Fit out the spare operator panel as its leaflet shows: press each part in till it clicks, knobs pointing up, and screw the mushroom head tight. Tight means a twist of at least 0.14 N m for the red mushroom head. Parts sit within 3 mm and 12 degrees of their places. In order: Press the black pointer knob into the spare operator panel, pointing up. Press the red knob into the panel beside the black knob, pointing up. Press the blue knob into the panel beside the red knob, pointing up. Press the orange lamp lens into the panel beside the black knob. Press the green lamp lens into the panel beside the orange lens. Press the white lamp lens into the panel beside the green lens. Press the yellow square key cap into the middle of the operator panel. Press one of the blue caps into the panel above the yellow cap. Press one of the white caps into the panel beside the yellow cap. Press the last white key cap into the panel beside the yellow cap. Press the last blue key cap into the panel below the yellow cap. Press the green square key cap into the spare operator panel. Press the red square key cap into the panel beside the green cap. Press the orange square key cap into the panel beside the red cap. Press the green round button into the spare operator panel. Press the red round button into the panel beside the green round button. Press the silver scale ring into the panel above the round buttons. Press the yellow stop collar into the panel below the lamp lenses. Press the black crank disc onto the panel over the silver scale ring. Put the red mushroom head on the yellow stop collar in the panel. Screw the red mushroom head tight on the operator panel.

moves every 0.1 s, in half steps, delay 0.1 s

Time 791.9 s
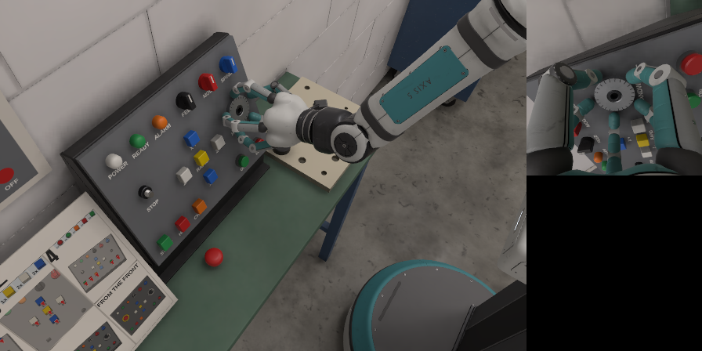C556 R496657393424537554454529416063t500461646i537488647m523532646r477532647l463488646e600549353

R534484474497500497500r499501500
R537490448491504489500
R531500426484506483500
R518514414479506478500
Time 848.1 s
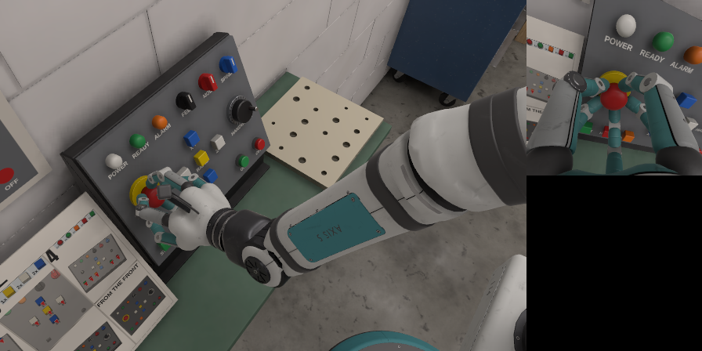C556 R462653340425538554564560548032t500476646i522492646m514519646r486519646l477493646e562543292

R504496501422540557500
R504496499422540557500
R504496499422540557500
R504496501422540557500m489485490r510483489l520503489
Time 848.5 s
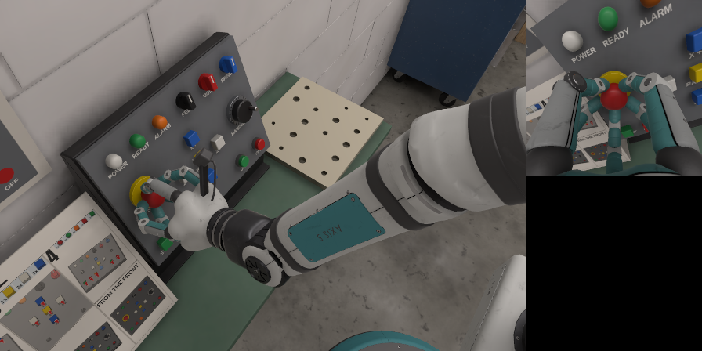C556 R462653340424538553529593476032t500476646i522493646m514519646r486520646l477493646e562543292

R504496501420540557500
R506496502420540557500
R506496502422540557500
R506496502422540557500
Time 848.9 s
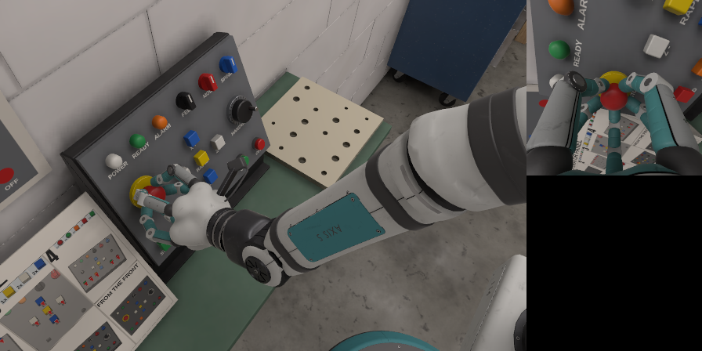C556 R462653340424538553485569429032t500476646i523493646m513519646r486520646l477493646e562543292

R506496502420540557500
R506496502420540557500
R506496502422540557500
R506496502422540557500
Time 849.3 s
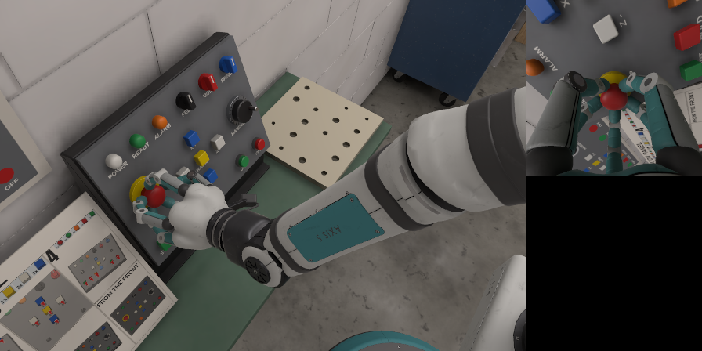C556 R462653340424538554444504417032t500476646i523493646m514520646r486520646l477493646e562543292

R506496502420540557500i482505490m488485490r510483490l520502490
R506496502420538557500
R506496502422540557500
R506496502422540557500
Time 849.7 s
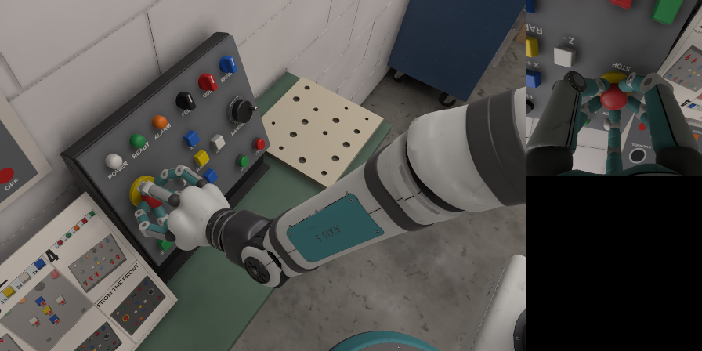C556 R462653340424538553437437455032t500476646i523493646m514519646r487519646l477492646e562543292

R506496502427536553500
R506496502454522533500
hold
R506496502498502501500
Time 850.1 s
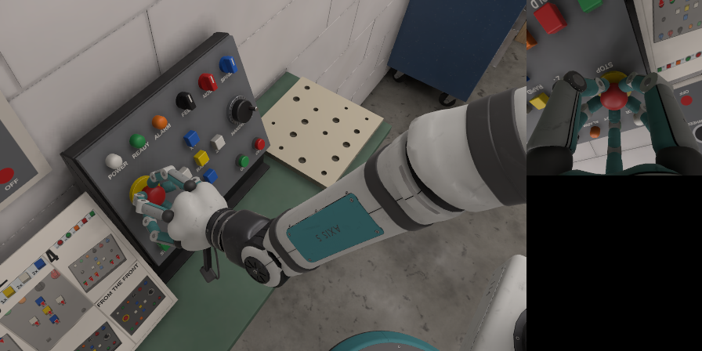C556 R462653340424538553460409507032t500475646i523492646m514519646r487519646l477492646e562543292

hold
hold
R504498501500500500500
hold
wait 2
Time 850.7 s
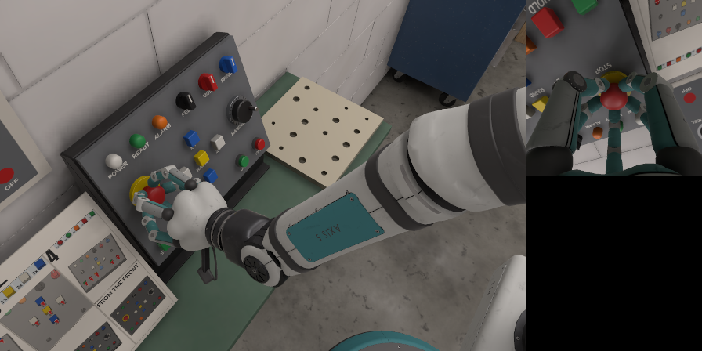C556 R462653340425538554461409510032t500475646i523492646m514519645r486519646l477492646e562543292

R504498501500500500500r509483491
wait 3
Ri483505491m489486491r509484491l519503490
R506498502502500501500t500507497i491503496m495493496r504492496l509501496
R506496502504498499500t500499500i499500500m500499500r500499500l501500500
Ri501500500m500501500r500501500l499500500
R506496502502498499500m500501500r500501500
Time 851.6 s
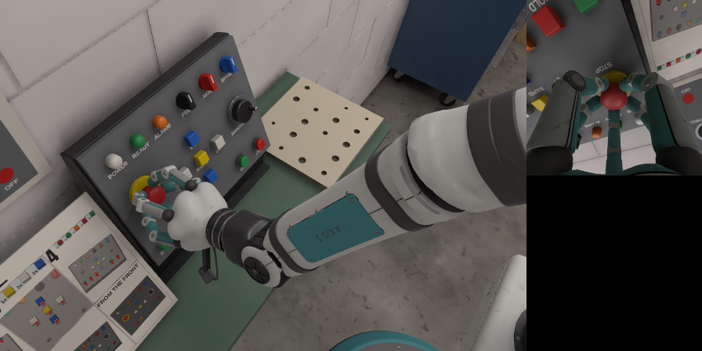C556 R462653340424538554460409508034t500474646i524492646m514520646r486519646l476491646e562543292

Rt500500499i500500499m500501499l499500499
R504498501508496494500t500499499i500500499m500501499r499501499
R504498501536484475500t500495500i503498499m503504500r497504500l495499500
R504498499564468456500i504498500m504505501r496505501
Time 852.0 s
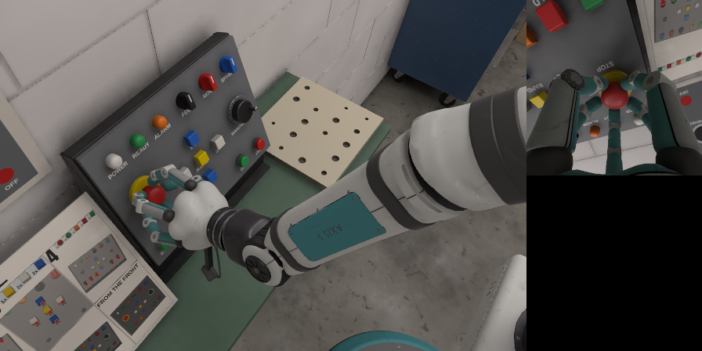C556 R462653341424538554455410500037t500472646i527492646m515522646r485521646l475491646e562543292

R504498499575462446500i504498500m503504501l495499501
R504498501578462443500
R502498501578460443500i501500500
R502498501578460445500r499501500
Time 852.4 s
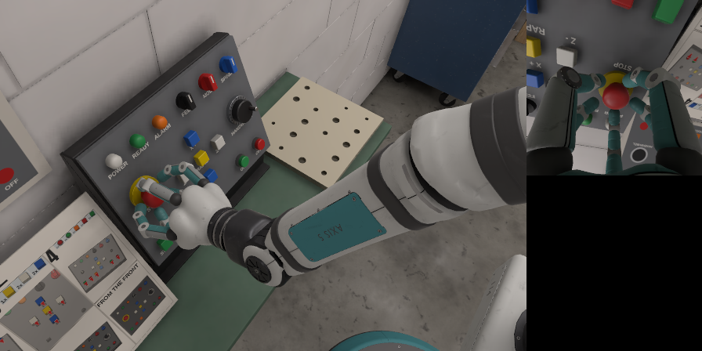C556 R463653341425538554434451442047t500468646i531490646m518526646r482525647l470490646e562543292

R502498501580462445500
R502498499580462443500
R502498499578460443500
R504498501578460443500
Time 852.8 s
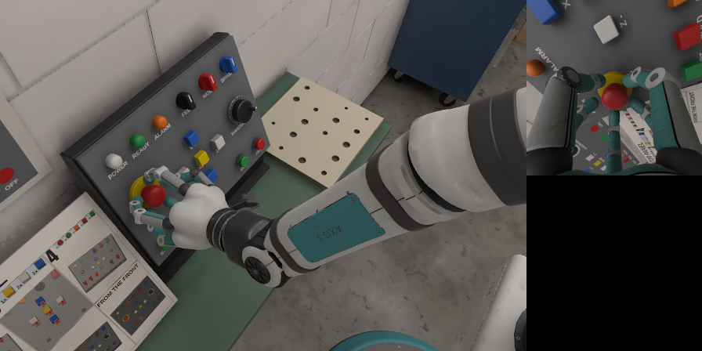C556 R462653340424538553456531416048t500468646i531490646m518526646r481526647l470490646e562543292

R504498501580460445500
R504496501580460445500
R504498501578462445500
R504498501578462445500
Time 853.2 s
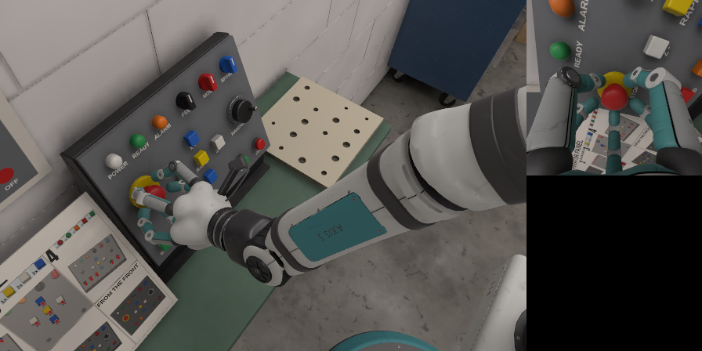C556 R463653340424538553497580440048t500468646i531490646m518526646r481526647l470490646e562543292

R502498501578460443500
R502498501580460443500
R504496501580460445500
R504498499578462445500
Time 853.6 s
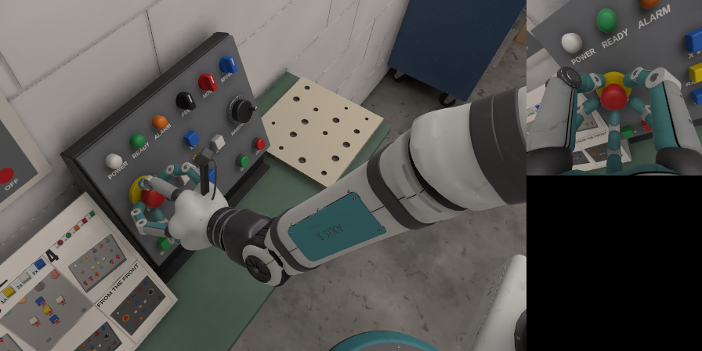C556 R463653340424538553549587508048t500468646i531490646m518526646r481526647l470490646e563543292

R504498501578462443500
R502498501578460443500
R502498501578460445500
R504498501580460445500
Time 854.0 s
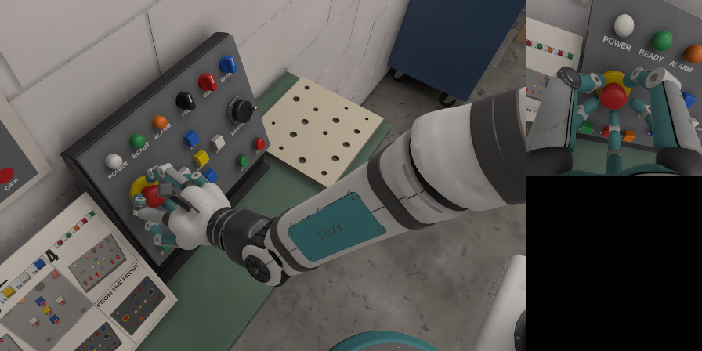C556 R463653340425538554566546560048t500468646i531490646m518526646r481526647l470490646e563543292

R504498501580460443500
R504498501578460443500
R502496499578460445500
R502496501578462445500
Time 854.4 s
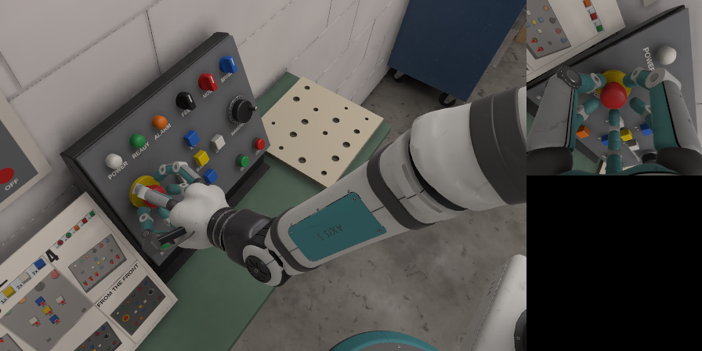C556 R463653341424538553547475585048t500468646i531490646m518526646r481526647l470490646e562543292

R502498501580462445500
R504498501573464447500
R504498501545476467500
R504498501516492488500
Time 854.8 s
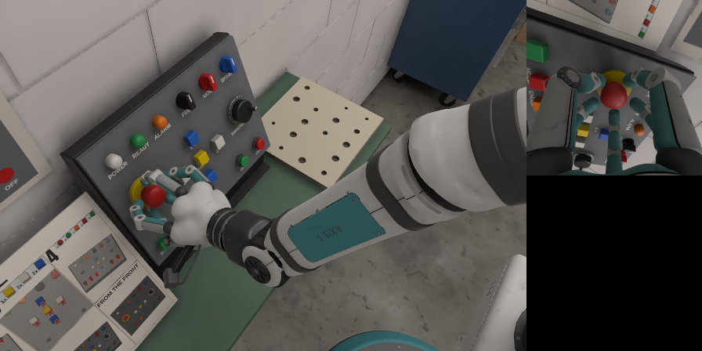C556 R463653341425538554506422563048t500468646i531490646m518526646r481526647l470490646e562543292

hold
hold
Rt500501500m499499500r501498500l501500500
R502498499497500503500t500505500i496501500m497496500r503496500l504501500
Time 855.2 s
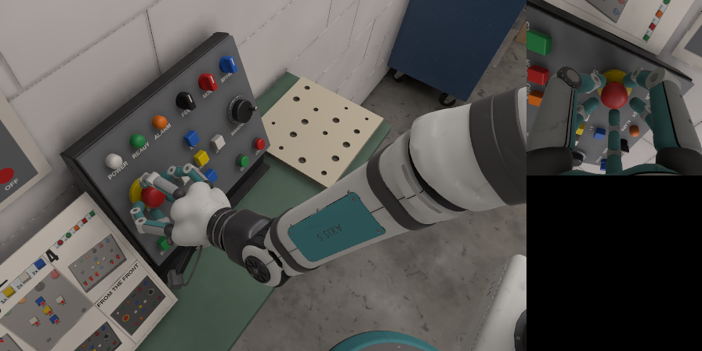C556 R463653341425538554503420560048t500468646i531490646m518526646r481526647l470490646e562543292

Rt500508500i493502500r503496500
R502498501498502501500t500504500i491503500m498496500r503496500l504502500
R502498501498502501500t500504500i496501500m497496500r503496500l505502500
R504496501492504506500t500499500i501500500m497496500r503496500
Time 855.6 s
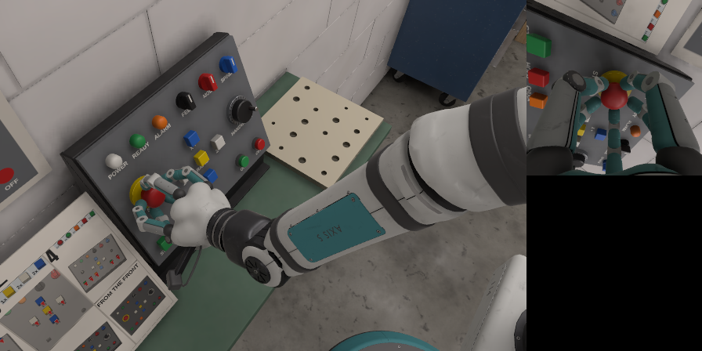C556 R462653340425538554504421562036t500474647i524492647m515521647r485521647l475492647e562543292

R504498501466518526500t500501500i499500500m499498500r501499500
R504498501437532547500t500506497i490503496m496494496r505493496l507502496
R502498501422538555500t500512494i483506492m492489492r508488492l513504492
R502498501420540557500t500516492i478508488m488484489r512483488l520505489
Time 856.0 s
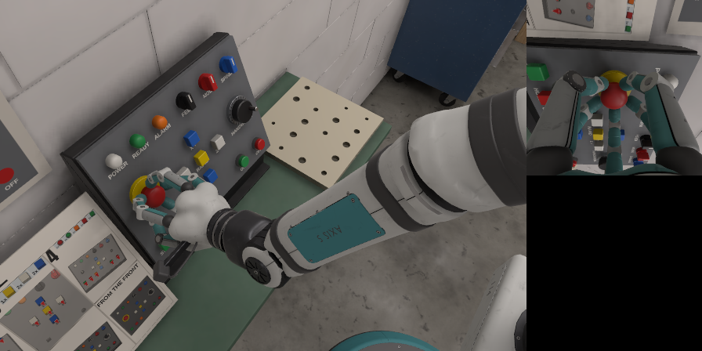C556 R462653340425538554532449580033t500474646i524492646m514519646r486520647l476493646e562543292

R504496499420540557500i480507489r511483489
R504496499421540559500
R504496499421540559500l519504490
R504496499420540557500
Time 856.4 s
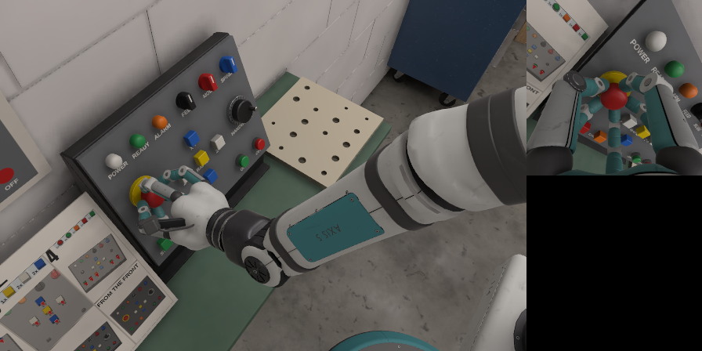C556 R462653340424538554563521575032t500475646i523493646m513519645r486519646l477493646e562543292

R504496499420540557500
R504496499420542557500
R504496499419542559500
R504494499421540559500
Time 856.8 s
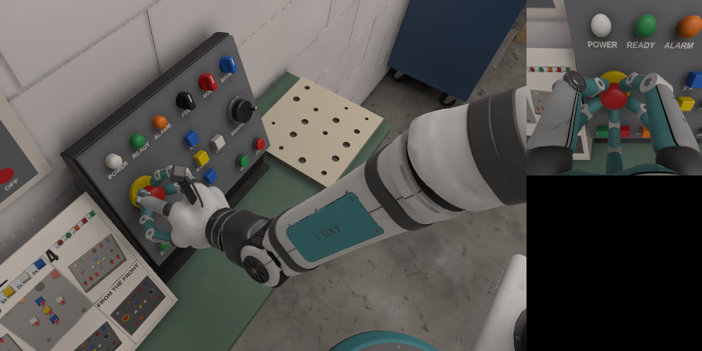C556 R462653340425538554557579523032t500475646i523493646m513519645r486519646l477493646e562543292

R504494499422540557500
R504494499420540557500
R506494500420540557500
R506494500422540557500
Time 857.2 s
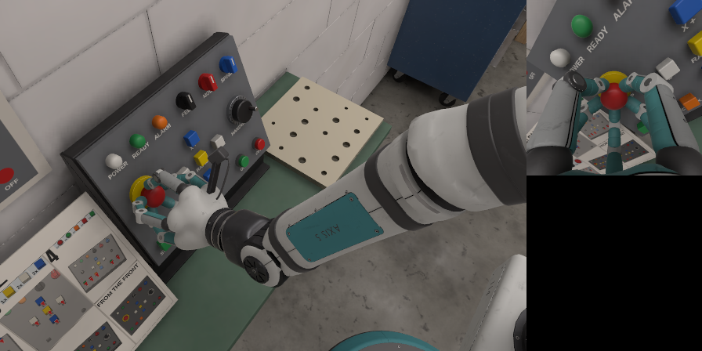C556 R462653340425538553515589457032t500476646i523493646m514519646r486519646l477493646e562543292

R506494500421540559500i480505489m490484490l519503490
R506494500422540555500
R506494500438532545500
R506494500453524535500
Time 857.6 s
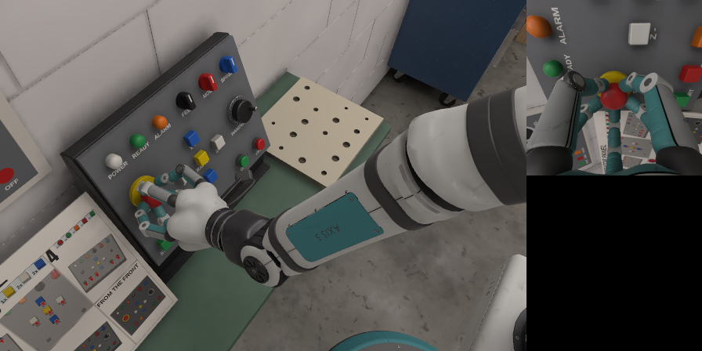C556 R462653340425538554466548419032t500475646i523493646m514519646r487519646l477493646e562543292

R506496500458520530500
R506496500461520529500
R506496500461520529500r509482489l519501490
R506496500461520529500
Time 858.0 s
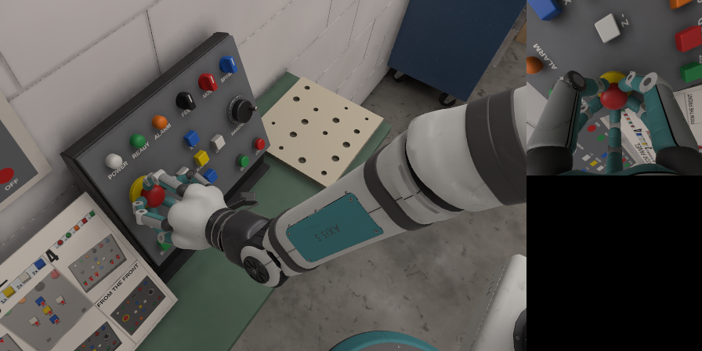C556 R462653340425538554446511416032t500475646i523492646m515518646r488520646l477494645e562543292

R508496500461520529500
R508496500459520528500i480508489m487486491r507482490l519500491
R508496500459520528500
R508496500463520527500i481510489m486488491r506481490l520497491
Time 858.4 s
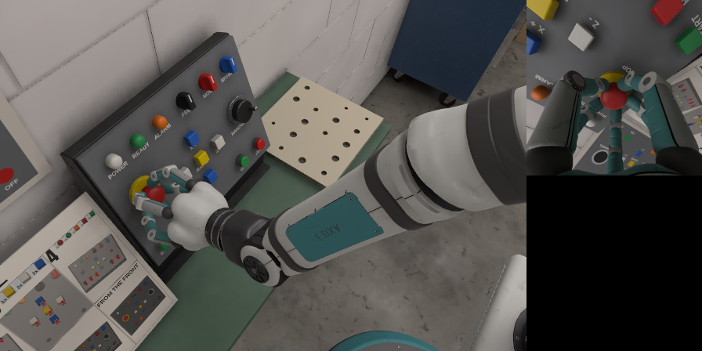C556 R462653340425538553436475427032t500475646i522489646m517517646r489521646l477496645e562543292

R506496500476512518500i482513489m483489490r503479490l521494491
Ri483516489m481491490r500477490l521492491
R506496500495502503500
Rt501514493i484518489m479492490r498476490l520493491
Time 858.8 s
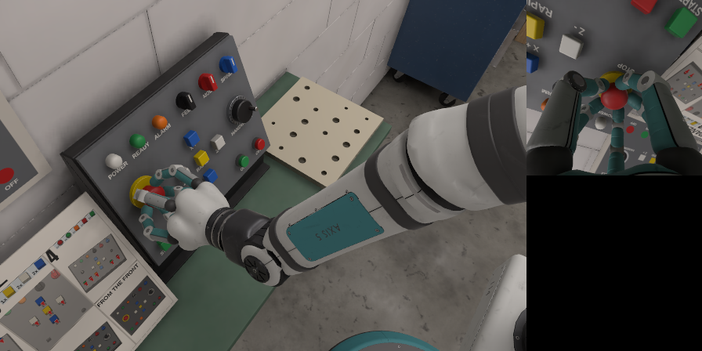C556 R462653340424538553435460436032t500476646i521487646m519515646r492522645l477495645e562543292

R504498501500500500500t501514493i484519488m479493490r497475489l520493490
hold
Rt501514493i484520488m478494490l521492490
hold
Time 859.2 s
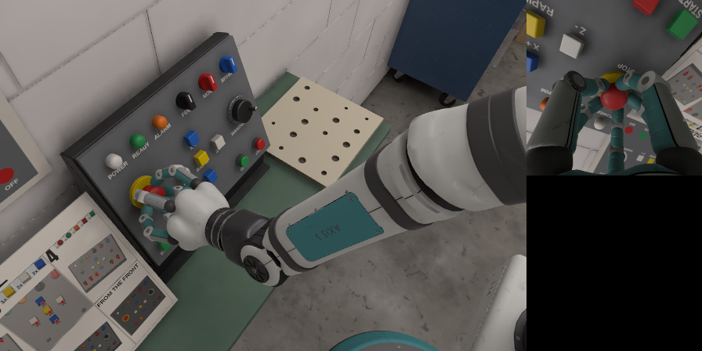C556 R462653340425538553435462435032t500476646i521488646m518516646r491522646l478493645e562543292

Rt501512494i484514490m481494492r503480491l518494492
Rt500505498i494506497m493496497r500491497l508499497
Rt500499500i500499500m500499500r500499500l500501500
Ri501500500m500501500r499500500l499501500
Rt500499500l499500500
Rt500499500i501501500m499501500r498500500
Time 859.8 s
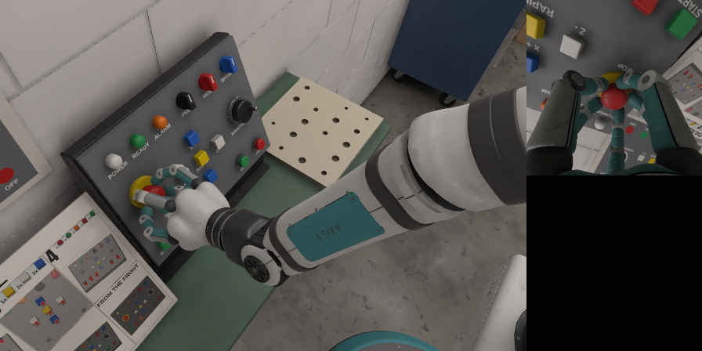C556 R462653340425538553434461435036t500474646i522486646m520516646r492524646l476493646e562543292

Rt500498500i502500500m500502500r497501500l498499500
Rt500495500i506500500m501506500r494503500l495498500
Ri507502500m501508500r492503500l494497500
Rm499507500r493501500l496498500
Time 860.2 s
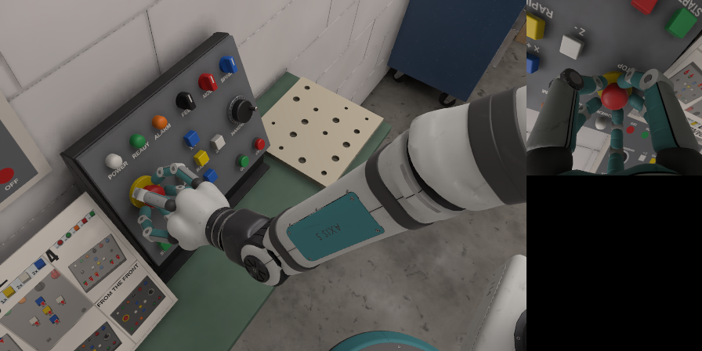C556 R462653341425538553434460436042t500471646i526487646m520520646r487526646l473492646e562543292

Ri503502500
Rl499499500
Rt500499500i501501500l500499500
Rl500499501
Rl500500501
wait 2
R502498501499500502500
R504496501497502503500
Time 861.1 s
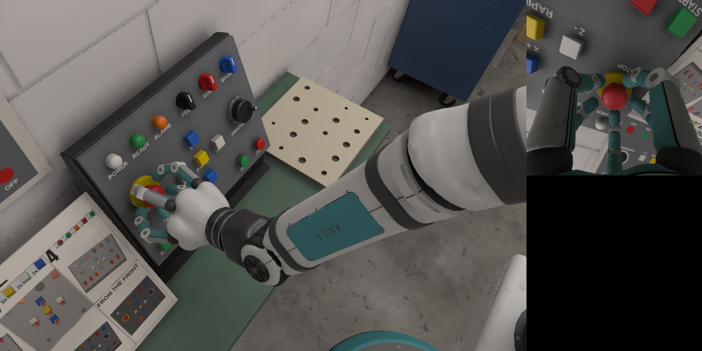C556 R462653340424538553435460436048t500468646i530490646m519526646r482526646l470490647e562543292

hold
hold
hold
R520490489t500498501i502500501m501502501r498501501l498499500
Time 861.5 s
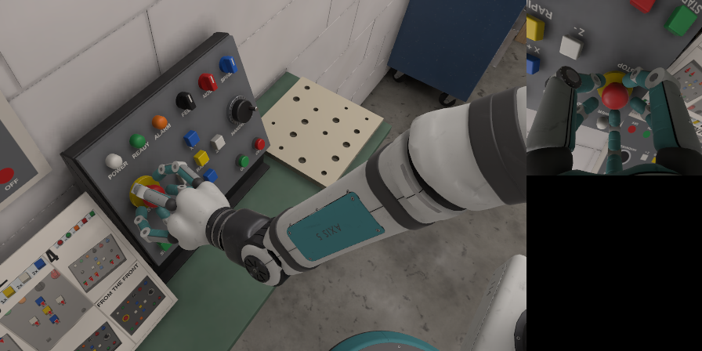C556 R462653341425538554434459437048t500468646i530490646m519526646r482526646l470490647e562543292

R539482478t500495501i505499501m503505501r496504501l495498500
R554474469t500491500i508498500m505507500r494507500l492497500
R562470470t500490500i510497500m506509500r494509500l490497500
R569470477t500489500i511496500m506509500r493510500l489497500
